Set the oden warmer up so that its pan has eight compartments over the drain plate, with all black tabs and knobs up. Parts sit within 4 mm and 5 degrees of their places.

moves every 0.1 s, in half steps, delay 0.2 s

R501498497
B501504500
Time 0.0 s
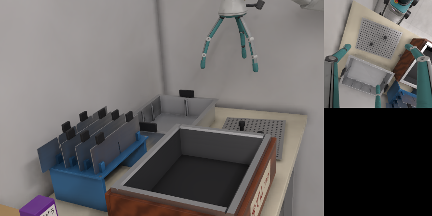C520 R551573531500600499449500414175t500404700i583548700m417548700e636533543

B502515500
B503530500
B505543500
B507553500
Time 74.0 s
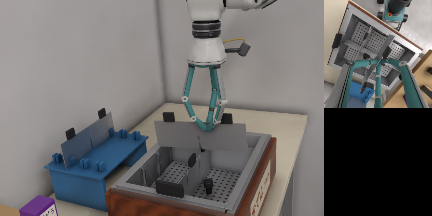C520 R520585441497600496456495410000t500494698i504503698m497503699e571518521

R500514498
R500520498499502504500
R500520498499502504500
R496518497
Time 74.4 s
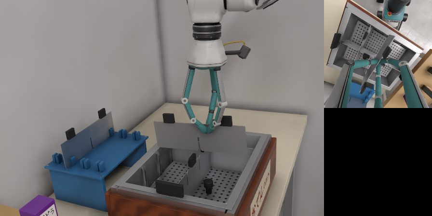C520 R520587441495600495455494411000t500494698i504503698m497503699e572518521

R496518499
R494516501
R496514501
R500516500
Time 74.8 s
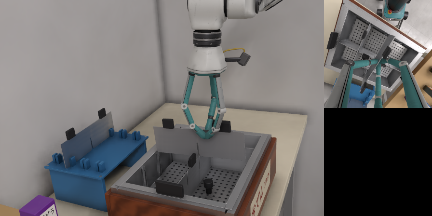C520 R519590441494600495455493411000t500494698i504503698m497503699e573520521

R503520496501500504500
R509526495503500509500
R512528492504500511500
R511520494505500509500
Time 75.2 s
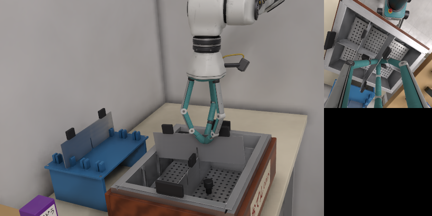C520 R518594441493600496455493411000t500494698i504503698m497503699e574521520

hold
hold
R503498496
hold
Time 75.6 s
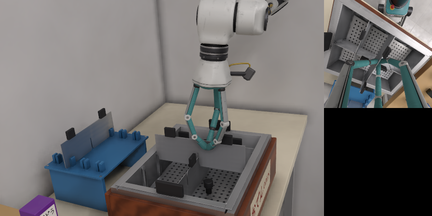C520 R519596441489599497455493411000t500494698i504503698m497503699e575523520

hold
R502514498
R500532498
R500546498
R500548498e506508499
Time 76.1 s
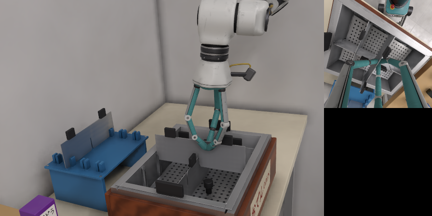C520 R519598441489599497455493411000t500494698i504503698m497503699e575524520

R502544498
R502534498
R502520498
hold
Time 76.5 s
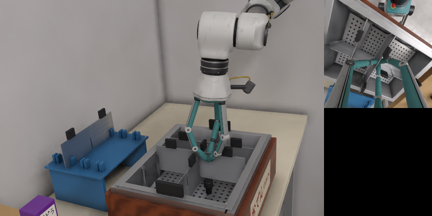C520 R519605441489599497455493411000t500494698i504503698m497503699e576526519

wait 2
Rt500522490i472483484m529482483
Rt500507497i490494495m510494495
Rt500499500i501500500m499500500
R502492498t500499500i501501500m499501500
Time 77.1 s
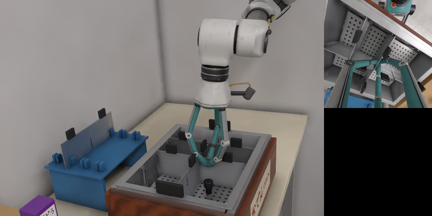C520 R519608441489599497455493411000t500494698i504503698m497503699e576526519

R503472496t500499500i501501500m499501500
R498446498500502500500t500499500i501500500m498501500
R483412503500510500500t500494500i505502500m494503500
R463394514500522498500t500489500i508504500m489505499
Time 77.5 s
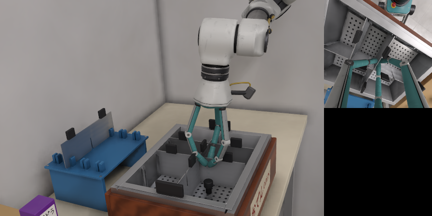C520 R519606441489599497455492411003t500491698i506505699m494505699e576525519

R426406530498542498500t500492501i507504500m492504500
R393434543499560496500t500498501
R370460551497572493500t500501501i502501501
R357474555497578493500
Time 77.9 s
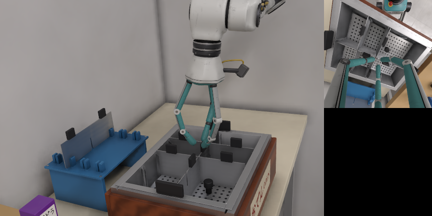C520 R512591444489599498442492419022t500481699i514509699m485509699e571520519

R352480556497582495500
R352484558497582495500
R354484558497582495500e430494445
R352484560496582497500e425490439
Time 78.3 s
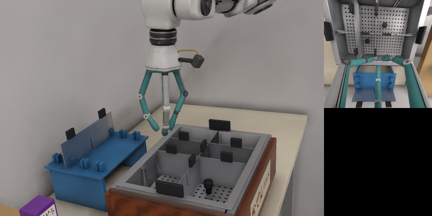C520 R489587453493600501413494451023t500482699i516509700m485510699e561521512

R352484558498584498500e419484429
R354484558498582498500e413478418
R358486557499580496500e409470403
R363492556498576498500e405460392
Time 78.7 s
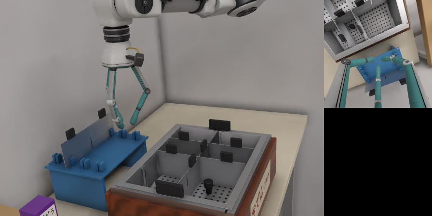C520 R464585462497600501400497495023t500482699i516509700m485510699e547518501

R387520546498564498500e418464389
R415552534500550500500e431474391
R452568522502530500500
R478566512
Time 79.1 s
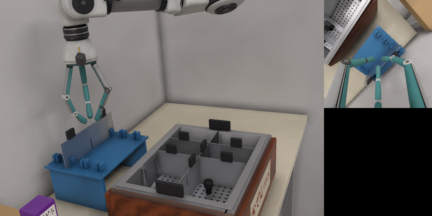C520 R443586471500600499406501535023t500482699i516509700m485510699e533513483

R493546505
R502526502
hold
hold
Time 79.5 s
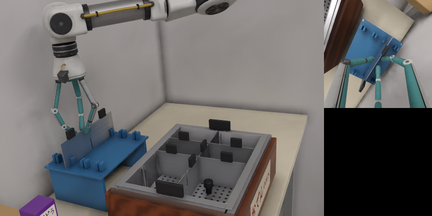C520 R438596473501600500410501543023t500482699i516509700m485510699e530513475

hold
hold
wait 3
R507494497
hold
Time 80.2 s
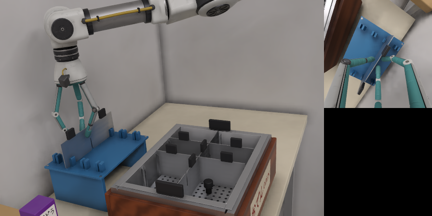C520 R438597473500600500410500543023t500482699i516509700m485510699e531514475

hold
hold
hold
R505498495500502500500t500504500i495497499m503498500
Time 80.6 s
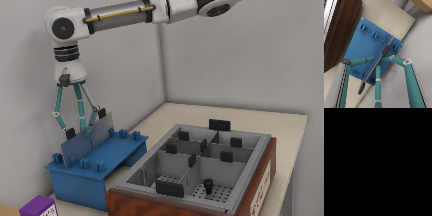C520 R439597473500600500410500543023t500482699i516509700m485510699e531514476

Rt500505500m504497500
R505498495500502502500t500505500i495497500
Rt500505500i496498500m504497500
Rt500505500i496498500m504498500
R505496497t500505500i496497500m504498500
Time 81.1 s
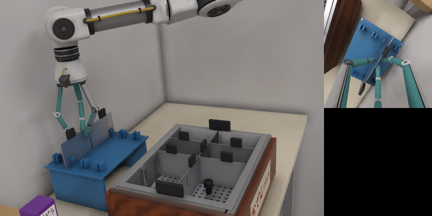C520 R439597473500600500410500544010t500489699i509506699m489506699e531514477

Rt500505500i496497500m504498500
Rt500500499i500499500m504497500
Rt500499500i501500500m504497500
Rm505497500
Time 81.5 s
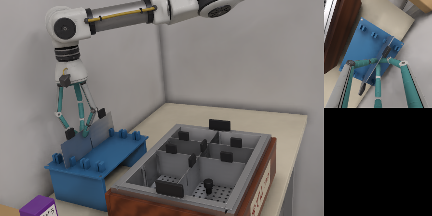C520 R439597473499600500410499544003t500492700i507505700m493505700e532514477

Rt500514495i485491493m513492493
Rt500526489i470483484m527484484
Rt500533483i460477475m537478475
R505492497t500531484m536478476
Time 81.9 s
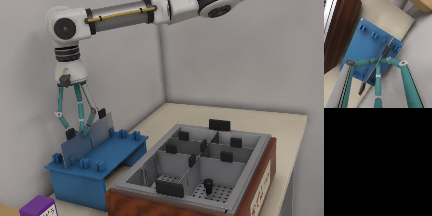C520 R439597473499600500410500544000t500494699i505503699m497503699e532514477

R505474497t500530485i462477476
R505450497
R511414494500496500500
R523388486500488500500
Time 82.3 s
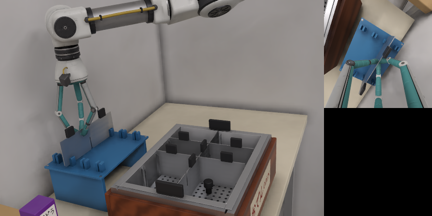C520 R439594473499600500410499544000t500495698i504504698m497504699e532514478

R555396463500468500500e531490570
R589422440500448500500
R619456421500430502500
R637478410500418502500
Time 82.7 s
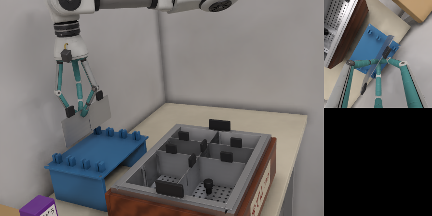C520 R445579468499600500405499531000t500495698i504504698m497504699e536513489

R645492401500412502500
R649498398502410500500
R650500396502410500500e551516547
R649500398500410500500e544510540
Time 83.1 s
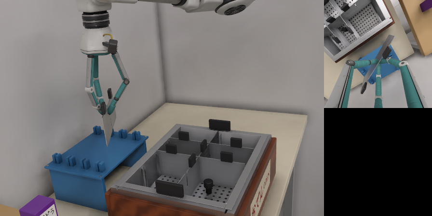C520 R466577454496600499401496486000t500495698i504504698m497504699e547518501

R649500398500410500500e537508533
R649502398500410500500
R647504399500410500500
R642508403500412502500
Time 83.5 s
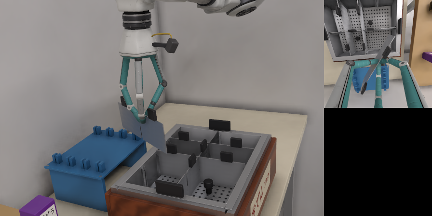C520 R490577438495600498420495440000t500495698i504504698m497504699e553520506

R615526422500430500500
R578544446500452500500
R544542471
R521528485498488498500
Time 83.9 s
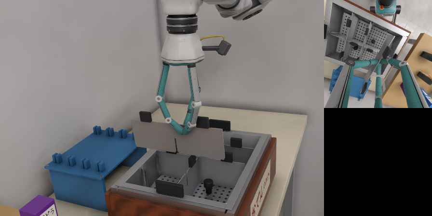C520 R509581425495600497451495413000t500495698i504504698m497504699e556523506

hold
hold
R502498498500500500500
hold
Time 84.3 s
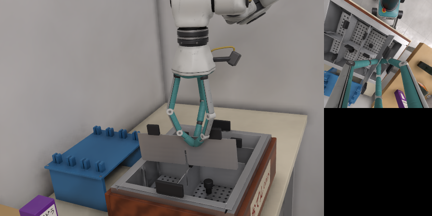C520 R512585423496600496456495411000t500495698i504504698m497504699e557525506

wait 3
R500498498
hold
hold
R500498498
hold
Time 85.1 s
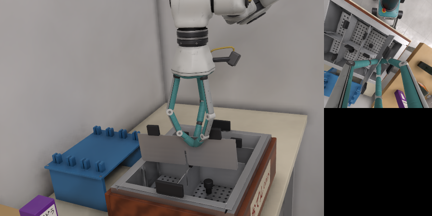C520 R511585423496600496455495411000t500495698i504504698m497504699e557525506

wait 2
R504506499500502502500
R506514499497506504500
R506520501
R502520500
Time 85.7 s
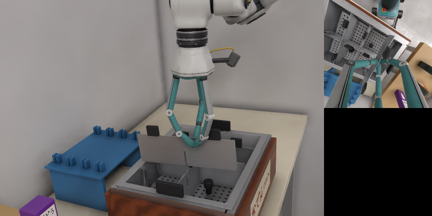C520 R511586424496600496455494411000t500495698i504504698m497504699e558526506

R498518500
R496516501
R494514501
R496514501
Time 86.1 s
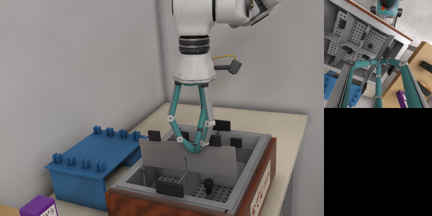C520 R511589424495600495453493412000t500495698i504504698m497504699e559527506

R500518500
R505520497501500504500
R509526495503500507500
R512528492506500511500
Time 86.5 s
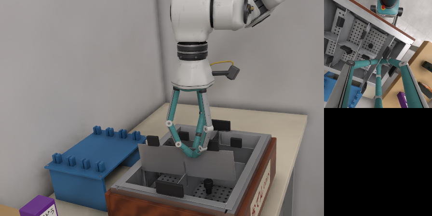C520 R510592424495600495453493412000t500495698i504504698m498504699e560528506

R512520492
R507510493503500507500
R505502497
hold
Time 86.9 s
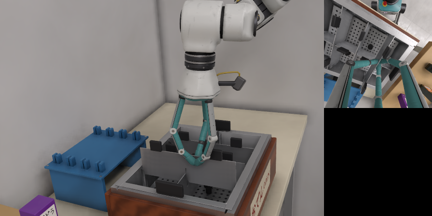C520 R511596424490599497453493412000t500495698i504504698m498504699e562530506

hold
hold
R500514498
R500530498
R500546498
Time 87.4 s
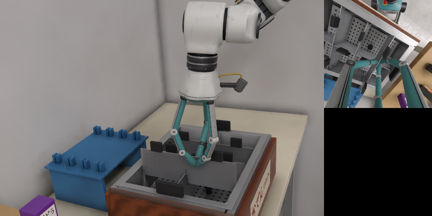C520 R512597424489599497454493412000t500495698i504504698m498504699e562530506

R502548498
R502544498
R502534498
hold
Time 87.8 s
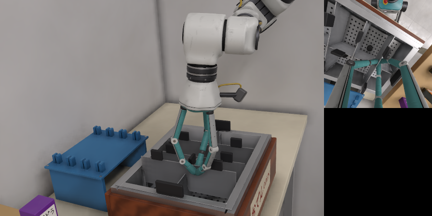C520 R511604424490599497454493412000t500495698i504503698m497504699e564533505

R500508498
hold
hold
hold
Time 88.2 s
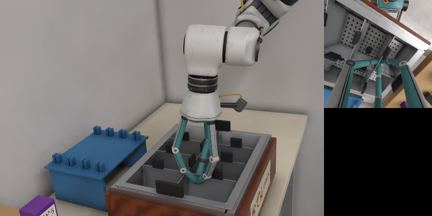C520 R511607424490599497454493412000t500495698i504503698m497504699e564534505

Rt500515494i480488490m519488490
Rt500501500i500500501m500500501
Rt500499500i501500500m499500500
R502494498t500499500i501500500m499500500
R502474498t500499499i501500499m499500499
R502448498t500498499i501501499m498501499
R499412504500500498500t500491500i507504500m490505500
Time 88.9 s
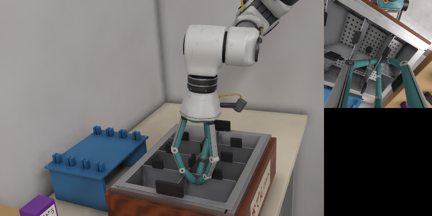C520 R511607424490599497454493412003t500492698i507505699m495505699e564534505

R494386511t500484501i513506500m483508500
R485368526503500494500t500482501i516508500m483508500e468436523
R477364541504500490500t500483501i516509500m485507500
R471364552504500487500t500483501i515509501m486507501
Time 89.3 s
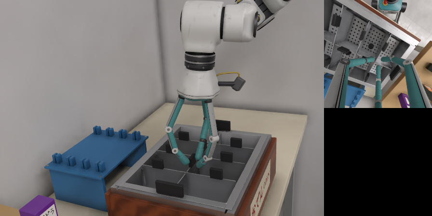C520 R510591426490600497454493412035t500475699i519511699m479513699e561528507

R469370553504500487500t500483500i515508500m486508500e469414527
R474388548502500488500t500483500i515508500m485509500e473410528
R479410537502500490500t500484500i515509500m485509500e480424523
R488442522t500484500i515509500m485509500
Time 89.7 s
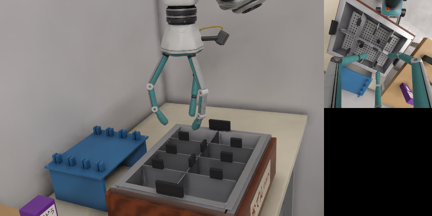C520 R505570434497600499453498412079t500452699i539522699m461523699e555515511

Rt500484500i515509500m485508500
Rt500484500i515508500m485508500
Rt500484500i514508500m486508500
Rt500484500i514508500m486508500
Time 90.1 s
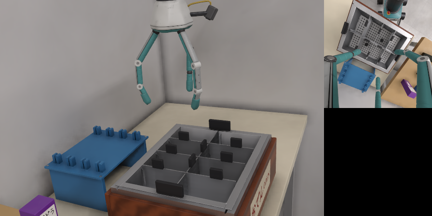C520 R504564437500600500453500412125t500430700i559534700m441534700e553509512

Rt500484500i514508500m486508500
Rt500485500i514508500m486509500
Ri509506500m491506500
hold
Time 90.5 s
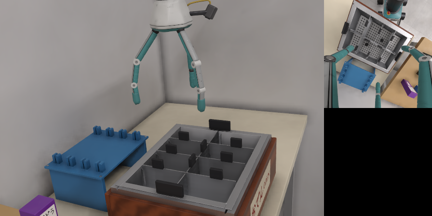C520 R504563437500600500453500412171t500407700i579546700m421546700e553509512

hold
hold
hold
hold
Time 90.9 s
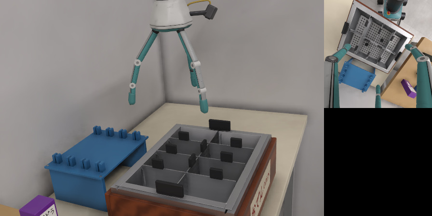C520 R504564437500600500453500412175t500403700i583549700m417549700e553509512

hold
hold
hold
hold
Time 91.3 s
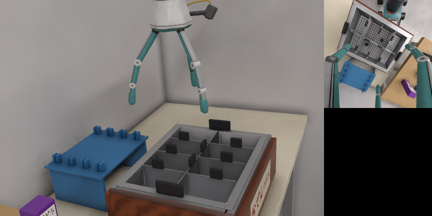C520 R504564437500600500453500412175t500403700i583549700m417549700e553509512

done
